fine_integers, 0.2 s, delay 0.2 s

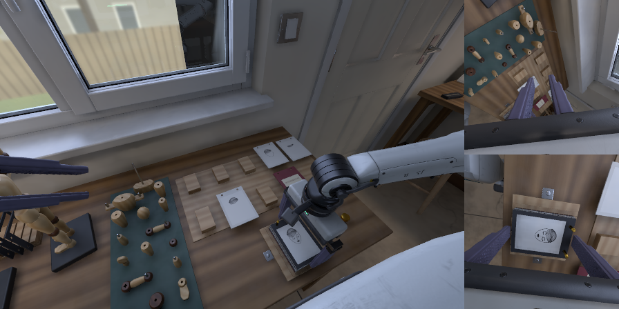R 277 -277 48, 0 0 -100, 100 3 0, 128. L 415 126 321, 45 -45 -77, 80 -17 57, 30. Base. Camera 145 -32 571, 66 -27 -70, -38 -92 0
27710,-27712,4824,21923,22486,-7,12800,41491,12574,32057,19899,14292,1423,2972,0,0,0

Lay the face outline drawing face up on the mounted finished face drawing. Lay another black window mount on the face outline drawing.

32785,-29476,8094,21921,22478,2,12800,43226,16998,37129,18098,17252,1257,1372,-17,0,0
